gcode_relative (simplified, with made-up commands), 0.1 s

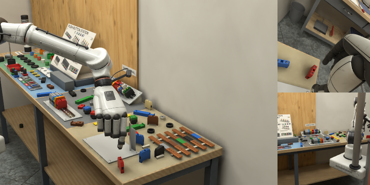R 269 -661 897, 1 2 -100, -56 -83 -2, 40, tips 21 24 177, 21 109 178, 9 62 105, -14 57 94, -31 55 85. Base. Camera -709 -1437 1532, 77 53 -34, 57 -82 0

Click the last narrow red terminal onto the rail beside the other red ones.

G91 G1 X-4.2 Y-8.7 Z-8.3 A-0.6 B0.2 C-1.3 S40.3
